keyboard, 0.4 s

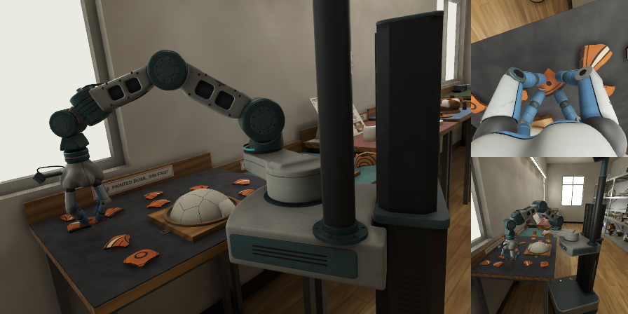R -436 309 829, -1 100 4, 32 -4 95, 29, tips 0 -22 155, 28 0 157, 0 26 156, -27 0 156. Base. Camera 371, -2 22 98, 99 11 0

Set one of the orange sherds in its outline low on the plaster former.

> d7 r1 s1 i1 q5 l1 x15 thumb 0 1 -1
